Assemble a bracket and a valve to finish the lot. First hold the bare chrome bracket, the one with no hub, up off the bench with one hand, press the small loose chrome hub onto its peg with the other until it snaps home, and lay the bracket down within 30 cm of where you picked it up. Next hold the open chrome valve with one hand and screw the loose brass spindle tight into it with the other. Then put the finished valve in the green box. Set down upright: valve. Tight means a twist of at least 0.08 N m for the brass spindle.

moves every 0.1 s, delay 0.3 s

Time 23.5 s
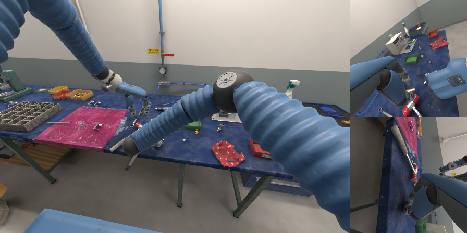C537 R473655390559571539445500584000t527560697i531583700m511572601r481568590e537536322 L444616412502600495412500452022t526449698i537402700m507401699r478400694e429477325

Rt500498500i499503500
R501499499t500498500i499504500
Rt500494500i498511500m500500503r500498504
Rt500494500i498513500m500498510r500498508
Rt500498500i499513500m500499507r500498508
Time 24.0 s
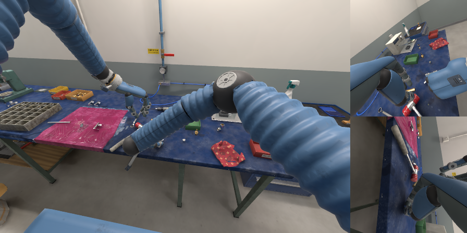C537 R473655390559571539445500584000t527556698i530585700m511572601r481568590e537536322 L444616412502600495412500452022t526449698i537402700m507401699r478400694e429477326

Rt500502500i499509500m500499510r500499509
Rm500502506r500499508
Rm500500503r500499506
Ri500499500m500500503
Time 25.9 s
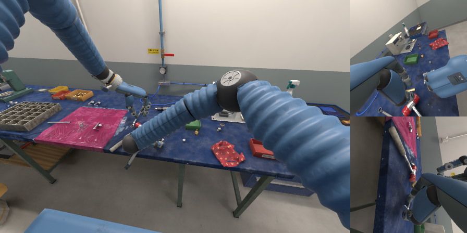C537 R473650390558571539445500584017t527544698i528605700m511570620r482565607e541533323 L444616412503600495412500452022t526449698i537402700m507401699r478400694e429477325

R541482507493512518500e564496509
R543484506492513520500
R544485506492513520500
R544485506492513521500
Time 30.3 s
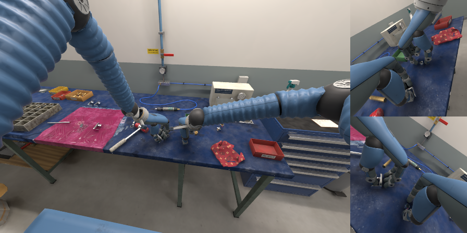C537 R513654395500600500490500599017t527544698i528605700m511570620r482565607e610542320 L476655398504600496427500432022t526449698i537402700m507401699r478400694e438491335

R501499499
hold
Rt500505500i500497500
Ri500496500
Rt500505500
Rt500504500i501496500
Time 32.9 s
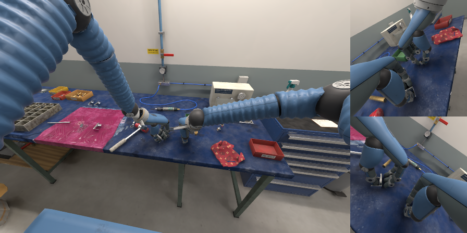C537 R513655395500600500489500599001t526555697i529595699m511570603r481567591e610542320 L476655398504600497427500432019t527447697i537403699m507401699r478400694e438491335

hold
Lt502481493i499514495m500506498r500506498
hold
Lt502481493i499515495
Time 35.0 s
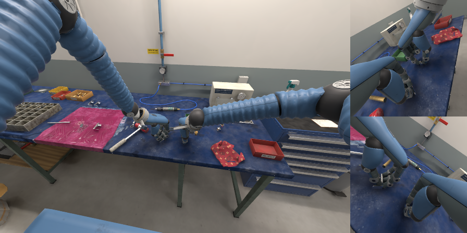C537 R513654395500600500489500599002t526555697i529595699m511572601r481569590e610542320 L475655398503600496427500432003t528437695i537408699m507408699r478409693e429491335

R501471498497510507500 L502473499499497500500t501478492i500518493m500507497r501501500
R501477498497514511500 L503474501498494500500
R501482498496517513500 L504478503497491501500
R501486498496519514500 L505483504497488501500
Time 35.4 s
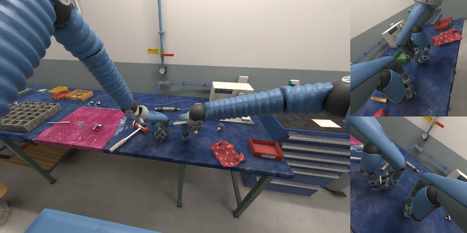C537 R513645395497600499493500600002t526555697i529595699m511572601r481569590e613537319 L475649398504600496427500431003t528437695i537408699m507408699r478409693e428486332

R501486498495519515500 L506486505496486501500
R501487497495520515500e511512496 L505488506496484501500
R501487496495520515500e511514496 L505489506496483501500
R500487496496520514500e510514496 L505489507496483501500e501501501
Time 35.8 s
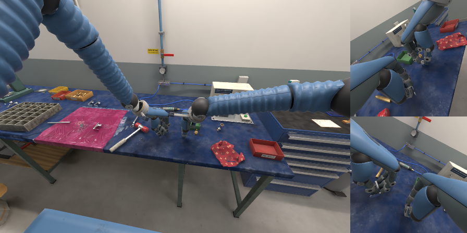C537 R512639395484599497511504599002t526555697i529595699m511572601r481569590e616538317 L476642399504600494434498425003t528437696i538408699m507408699r479408693e430481329

R501487497496520514500 L506490506496483501500e492503503
R500488496495520514500 L506490506496482501500e486505504
R500487497495520515500 L505490506496482501500e485506505
R500488496495519515500 L505489506496483501500e487506505
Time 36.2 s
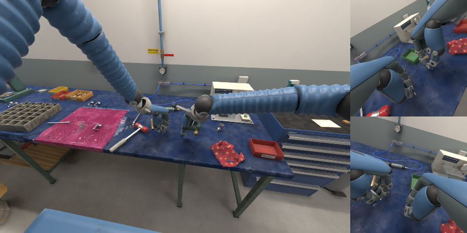C537 R511636394467594498531513594002t526555697i529595699m511572601r481569590e620541316 L478640402504599489449493414003t528437696i538408699m507408699r479408693e432479328

R500488496496519515500 L504489506496483501500
R500488495496519515500 L505488507496483500500
R499487495496520515500 L505489507496483500500
R499488495495520514500 L505490507496483500500
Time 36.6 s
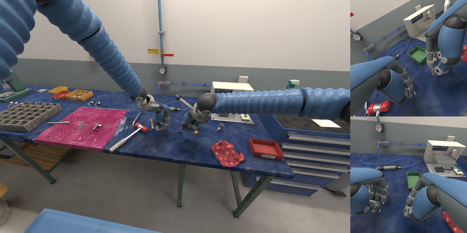C537 R510632394453588502548523585002t526555697i529595699m511572601r481569590e624544314 L479637404506599485467487407003t528437696i538408699m507408699r479408693e431478327

R498488495495520514500 L504490507496483501500
R499489495495519514500 L505489507496483501500
R499489495495519515500e504517497 L505489507496483501500
R499488495495519515500 L505489507496483501500e504510507
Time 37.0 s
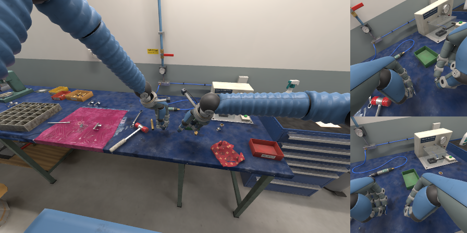C537 R509628393440580511560535572002t526555697i529595699m511572601r481569590e627547312 L480634407509598481485483403003t528437696i538408699m507408699r479408693e430479327

R498489495495519515500t503516495 L505489507496483501500
R497488494496519515500 L504490507496483501500
R496489494496519515500 L504490507496483501500
R497488494496520515500 L505489507496483500500
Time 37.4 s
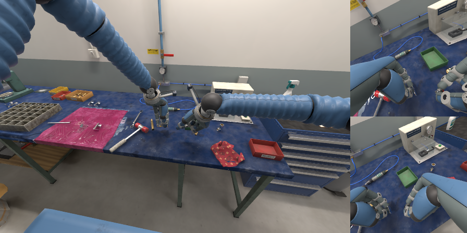C537 R508625393433571519567547558002t526555697i529595699m511572601r481569590e628550311 L482632409511597479502478402003t528437696i538408699m507408699r479408693e432479327

R497488494495520515500 L504490507496483501500
R497489494495520515500 L504490507496483501500
R496489494495519515500 L504490507496483501500
R496488494496519515500 L505489507496483501500
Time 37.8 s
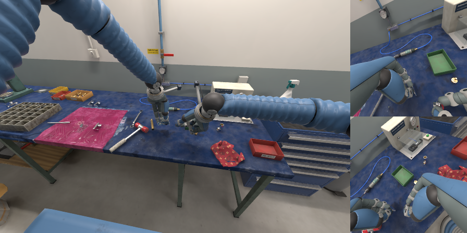C537 R507620392427560533568562538002t527556697i529595700m511572601r481569590e630555310 L483628412515596476523473406003t528437696i538408699m507408699r479408693e435479327

R495488494496519515500 L504489507495483501500e508516511
R495488494496520515500 L504489507495483501500i498519493e507517511
R494488495496519514500 L504489507495483500500
R493489495496518514500e493517502 L503490507496483500500
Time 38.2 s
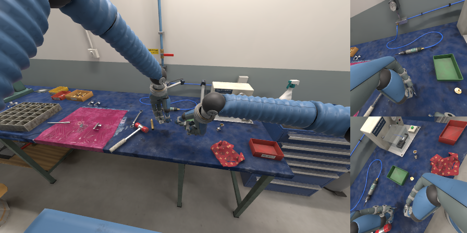C537 R506617391427551545565573523002t527556697i529595700m511572601r481569590e630557310 L484626414519595475538470413003t528437696i538408699m507408699r479408693e438480328

R492492498496516512500 L504490505496484500500
R489496502497513510500 L505490503497486501500
R486500508498509507500 L507489500497488501500
R484505512 L509490497498491501500r499501500
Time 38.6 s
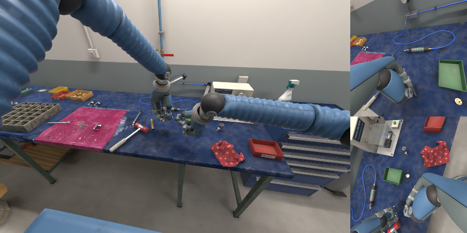C537 R505613391431541560554584504002t527556697i529595700m511572601r481569590e628562310 L486623417524594474556465425003t527437696i536408699m507408699r479409693e441484329

R483507515 L509490494
R482507516 L510492491499497500500
R484506514 L508493491
R487504510 L507494492
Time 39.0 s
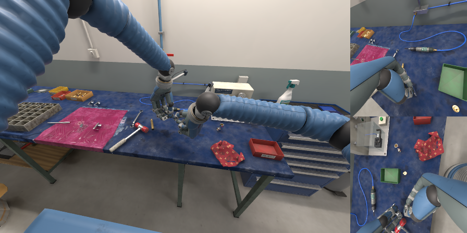C537 R501613394434538565548588497002t527556697i529595700m511572601r481569590e623564313 L488620417526593474565463434003t527437696i536408699m507408699r478409694e445484329

R492503506
hold
L501497498
hold
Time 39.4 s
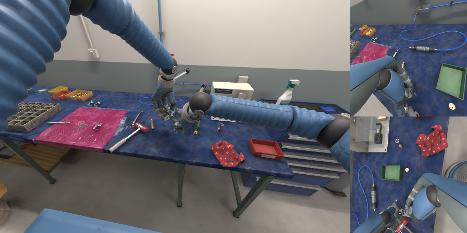C537 R496615398434538565547588497002t527556697i529595700m511572601r481569590e619565315 L491619415527593474567463435003t527437696i536408699m507408699r478409694e446483328

hold
hold
hold
hold
L499498498
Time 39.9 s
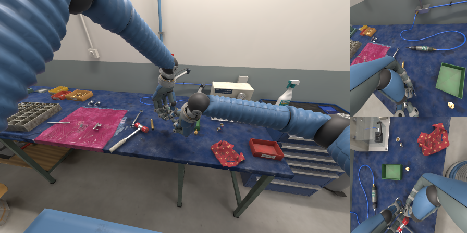C537 R495616399434538565547588497002t527556697i529595700m511572601r481569590e618565315 L491618415527593474566463435003t527437696i536408699m507408699r478409694e446482328

Lt500478491
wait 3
R497497501497502496500
R494496503494503492500e472489514
R490494505490505487500e453480522 L500498499
R487493506489507484500
R488494505490506486500
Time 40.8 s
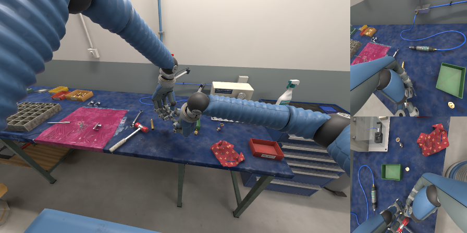C537 R495616400436541565550587495002t527556697i529595700m511572601r481569590e615564317 L491618415527593474567463435003t527437695i536408699m507408699r478408694e446482328

R490495504493505489500
R494497503
R496498502
R498500501
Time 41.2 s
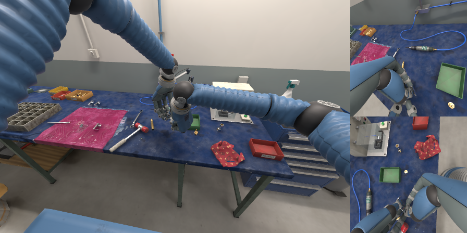C537 R493616401447557563561577482002t527556697i529595700m511572601r481569590e601557323 L491618415527593474567463435003t527437695i536408699m507408699r478408694e447483328

R498500500
R498501500
R499500500
R500500501
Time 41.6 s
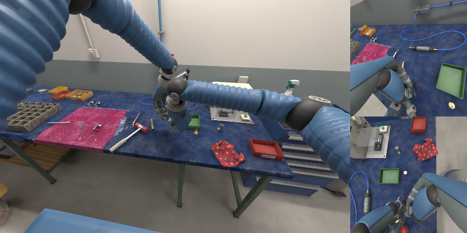C537 R492616402450559563563575480002t527556697i529596700m511572601r481569590e598556324 L491618415527593474566463435003t526437695i536409699m507408699r477407694e446483328

R501500501 Lt501479492i500519492m501509496
R501500502
R501500501
R501501501
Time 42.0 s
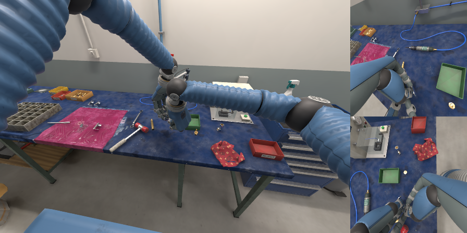C537 R491616402449559563563575480002t527556697i529596700m511572601r481569590e598556324 L491619415527593474566463435003t526437695i536409699m507407699r477406694e446483328

R500502500
R500502499501500501500
R501503499502499503500
R502503500504498505500
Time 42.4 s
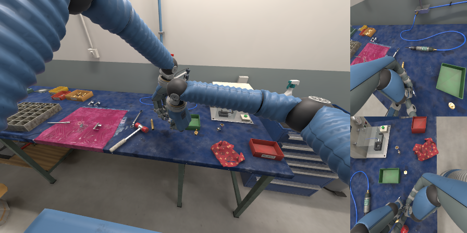C537 R492617402449559563563575481002t526556697i529596700m511572601r481569590e598556324 L491619415527593474566463435003t526437695i536409699m507407699r477406695e446483328

R502504500505497507500
R502504500506497508500
R503504500506497508500
R503504500506497509500
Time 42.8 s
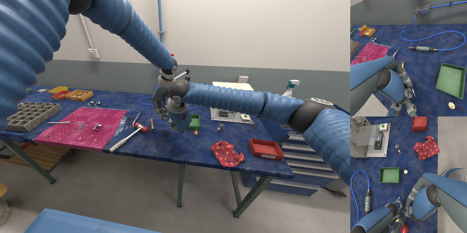C537 R492617402446555564560578484002t526556697i529596700m511572601r481569590e602558323 L491619415527593474566463435003t526437696i536409699m507407699r477406695e446483328

R502504500506496509500
R502504500507496509500
R502503500506497508500
R500502500505498506500
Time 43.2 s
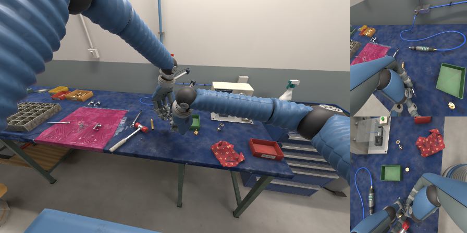C537 R492618402440545566553584491002t526556697i529596700m511572601r481569590e609562320 L491619415527593474566463435003t526437696i536409699m507407699r477406695e446483328

R499501501
R497500502t504514496i503484495
R496500502
R496500502
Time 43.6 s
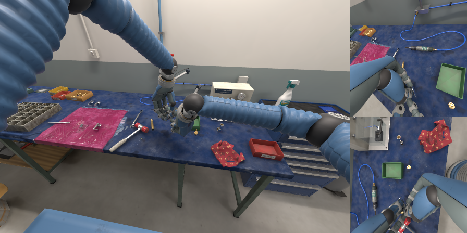C537 R492618402435537566547588497002t526556697i529596700m511572601r481569590e614566317 L491619415527593474566463435003t526437696i536409699m507407699r477406695e446483328

R496500502
hold
hold
hold
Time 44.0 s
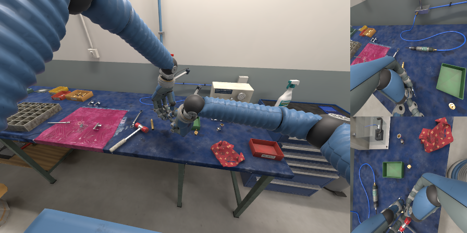C537 R492619403435537566547588498002t527556697i530596700m511572601r481569590e614566317 L491618415527593474566463435003t526437696i536409699m507407699r477405695e446483328

R498499501
R500498499
R502497497
R505495494e503503498
R508494492e506502497
R510493490e508502496
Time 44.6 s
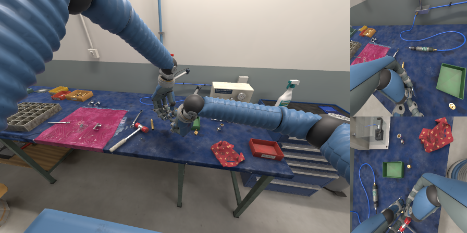C537 R492618402435537566547588498002t527556697i530596700m511572601r481569590e614566317 L491618415527593474566463435003t526437696i536409699m507407699r477405695e446482328

R510492489e511500495
R509492488e508500496
R508493491
R506495493
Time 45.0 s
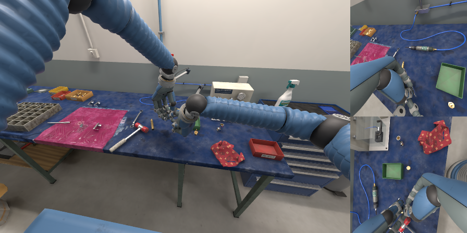C537 R495617400435537566547588498002t528556697i530596700m511572601r481569590e617566316 L491618415527593474566463435003t526438696i536409698m507408699r477407694e446482328

Lt502478492i500518493
hold
hold
hold
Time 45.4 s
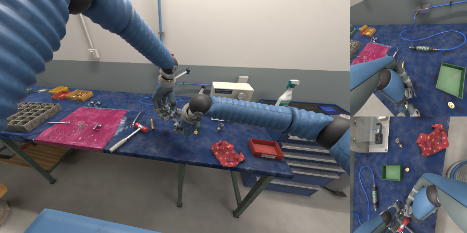C537 R497615398435536566547588498002t528556697i530596700m511572601r481569590e620566315 L491618415527593474566463435003t526438696i536409699m507408699r477407694e446482328

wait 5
R497498500497502496500
R493497502494504492500
R488495505491506488500
R484495506489507486500
R484495506490507486500
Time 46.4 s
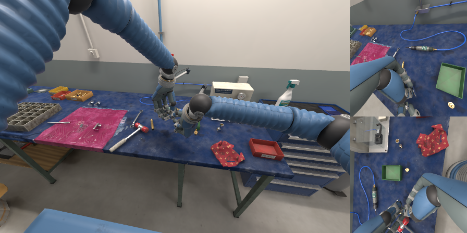C537 R497616398436538566548588496002t528556697i530596700m511572601r481569590e617564316 L491618415527593474567463435003t527438696i537409699m507408699r477408694e446482328

R485495506491507487500
R489496504
R493498503497503495500
R496499501
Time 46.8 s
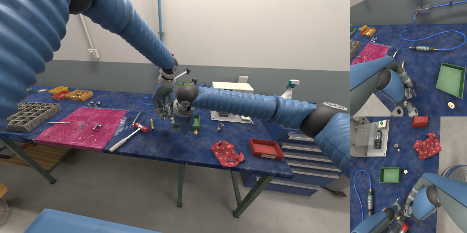C537 R493616400447554565559579484002t528556697i530596700m511572601r481569590e602556323 L491618415527593474567463435003t527438696i537409699m507408699r477408694e447482328

R499500501
R499501500
hold
hold
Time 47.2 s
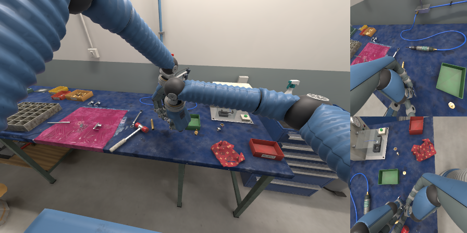C537 R491616402452560565563574478002t528556697i530596700m511572601r481569590e596554325 L491618415527593474566463435003t527438696i537409699m507408699r477407694e447482328

R500500500
R501500500
R502500501
hold
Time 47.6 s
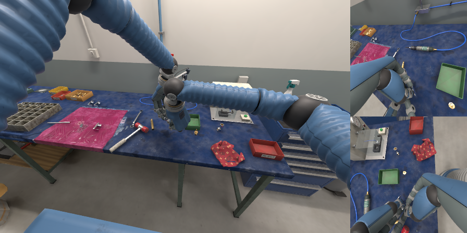C537 R491616402452559565563574478002t528556697i530596700m511572601r481569590e596554325 L491618415527593474566463435003t527438696i537409699m507408699r477407694e446482328

R502500500
R501501499
R501501498
R501502498502499501500
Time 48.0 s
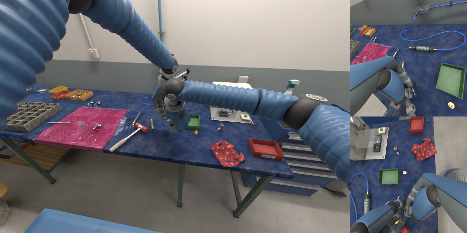C537 R491616402452559565563575478002t528556697i530596700m511572601r481569590e596554325 L491618415527593474566463435003t527438696i537409699m507408699r477408694e446482328

R502502498503499503500
R502503498504498505500e514516495
R503503498505497507500
R504503499506497508500
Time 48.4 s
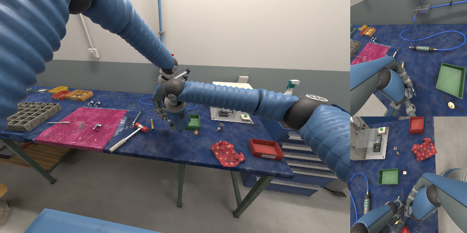C537 R491617402452558565563575479002t528556697i530596700m511572601r481569590e597555324 L491618415527593474566463435003t527438696i537409699m507408699r477408694e447482328

R504503498507497508500
R504503499507497508500t501514496
R504503498507496508500
R504503499506496508500
